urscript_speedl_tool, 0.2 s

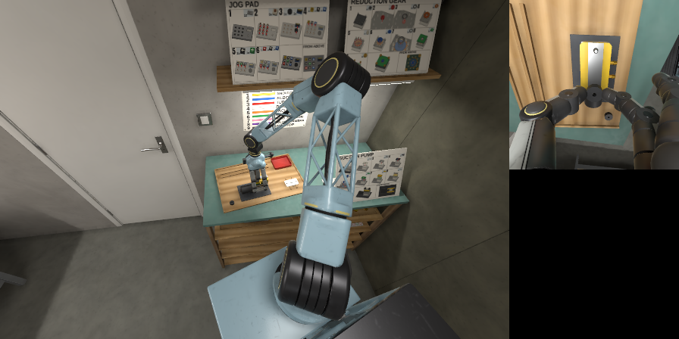R 3 884 729, 1 100 0, 27 0 -96, 21, tips 0 -23 176, 30 94 176, 0 21 178, -30 95 176. Camera 1916, 0 75 66, 100 0 0

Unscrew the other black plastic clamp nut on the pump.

speedl(in_tool([0.000, 0.000, 0.000, 0.01, -0.04, -0.45]), a=5)
rq_move(245)
set_thumb([0.000, 0.000, 0.000])
set_index([0.000, 0.000, 0.000])
set_middle([0.000, 0.000, 0.000])
set_ring([0.000, 0.000, 0.000])
